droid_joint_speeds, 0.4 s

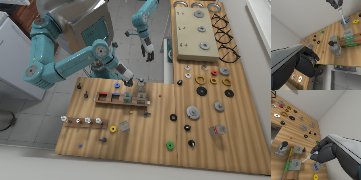R joints 99 44 -77 106 64 -83 58, 551 -182 284, 1 1 -100, 100 5 1, 1, tips 15 39 125, 24 53 126, 6 56 125. L joints 96 31 -86 110 58 -76 64, 512 61 217, -1 0 -100, -96 29 1, 28, tips 15 -25 124, 24 -68 126, 6 -69 126. Torso joints 318. Base. Camera 786 -422 893, -25 34 -90, 80 61 1

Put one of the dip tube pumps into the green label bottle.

[-0.09, 0.04, -0.03, 0.05, -0.08, 0.06, 0.04, 1.00, 0.000, 0.000, 0.000, 0.000, 0.000, 0.000, 0.000, 0.000, 0.000, 0.00, 0.00, 0.00, 0.00, 0.00, 0.00, 0.00, 0.70, 0.000, 0.000, 0.000, 0.000, 0.000, 0.000, 0.000, 0.000, 0.000, 0.000, 0.000, 0.000, 0.000]
